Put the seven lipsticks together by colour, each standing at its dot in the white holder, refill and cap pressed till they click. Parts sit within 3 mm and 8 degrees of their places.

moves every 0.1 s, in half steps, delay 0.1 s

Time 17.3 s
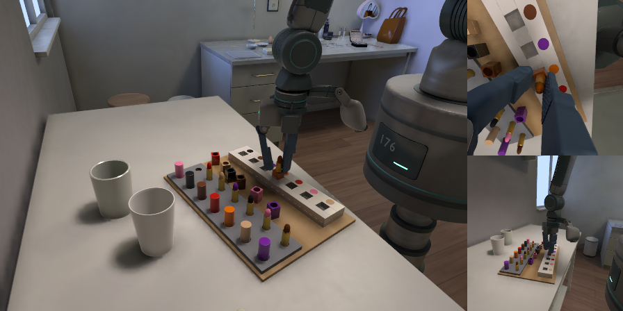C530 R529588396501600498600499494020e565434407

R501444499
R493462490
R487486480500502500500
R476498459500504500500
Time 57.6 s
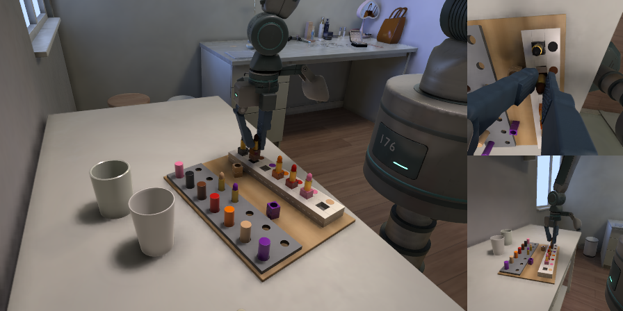C530 R517586414500600500596500528012e560437418

hold
R501500499499500499500
R501502499
R500506500
R501506499
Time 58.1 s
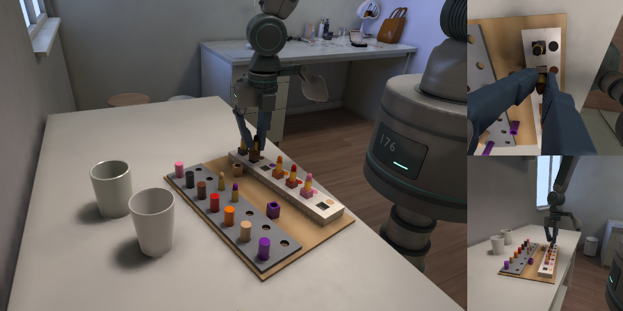C530 R517587414501600499596499528012e559438418

R501508499
R503510500
R503512500
R503510500
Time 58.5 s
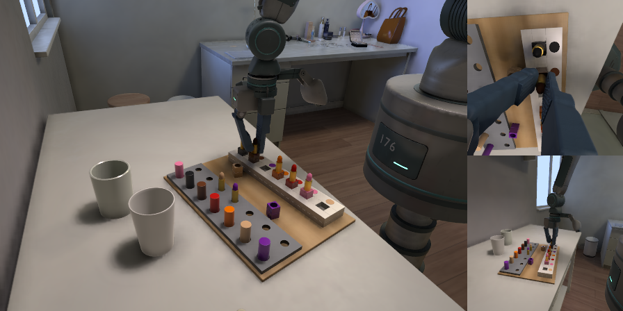C530 R516589414501600499596499528012e557439418

R501506499
hold
hold
R503498500500500500510
R503498500500500500508
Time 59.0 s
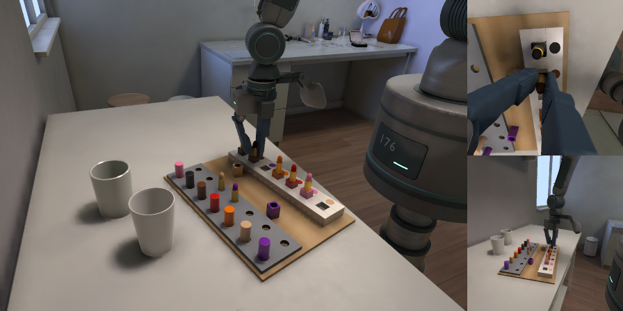C530 R516590414501600499596500528012e557440418

hold
hold
hold
hold
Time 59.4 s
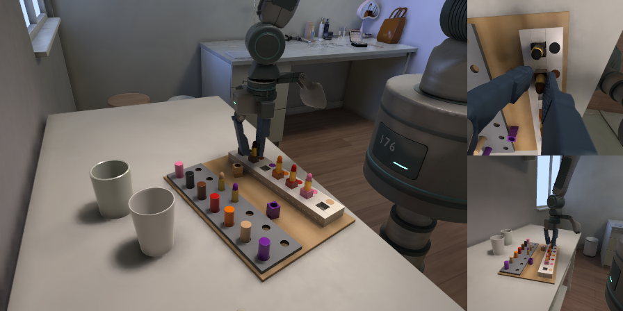C530 R516591414501600499596499528020e557440418

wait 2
R504478499
R506456500
R506440500
R503442497
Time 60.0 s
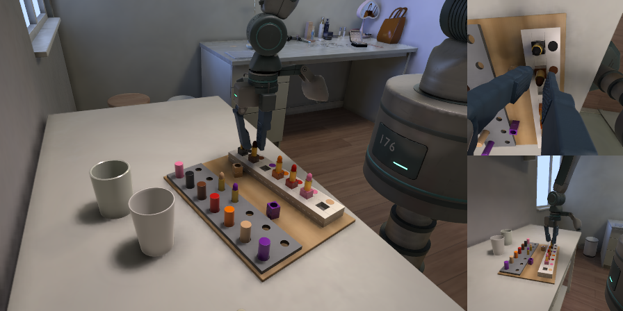C530 R517583414501600499596500528020e562435418

R496462487500504500500
R491486470500510500500
R481498444500518500500
R475500422500526500500
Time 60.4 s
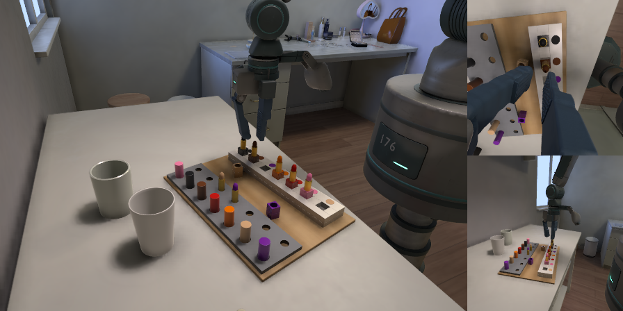C530 R515579408501600499598499521020e564433415

R473500408500532500500
R472504404500534500500
R470518405499532501500
R473530414499530501500
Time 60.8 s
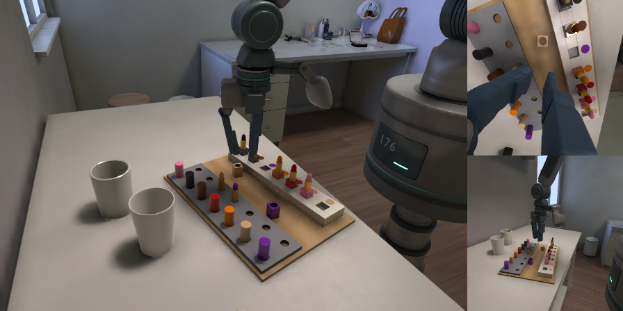C530 R508580388501600500600499497020e561438403

R482532435499522501500
R489524458499514501500
R495510483
hold
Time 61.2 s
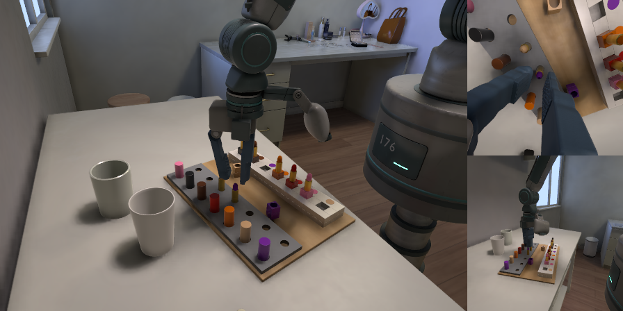C530 R505586378500600500599500485020e558444397

R501498501
hold
R501500501
R501510501
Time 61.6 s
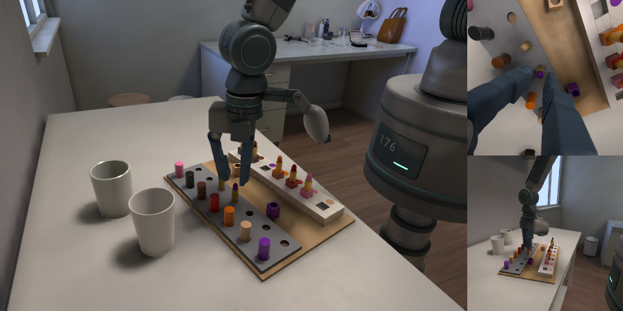C530 R505586378500600500599500486020e558444397

R501522501
R501534501
R501538501
R501532501
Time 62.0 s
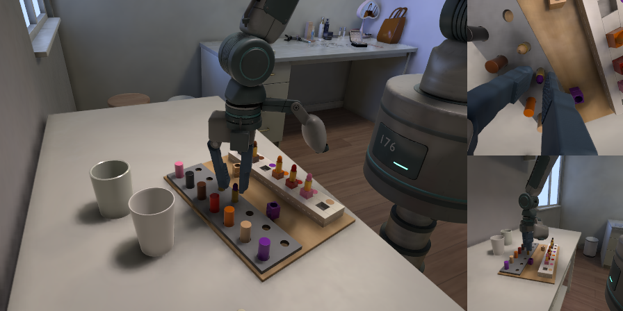C530 R505593378500600500599500486020e554449396

R501522501
hold
hold
hold
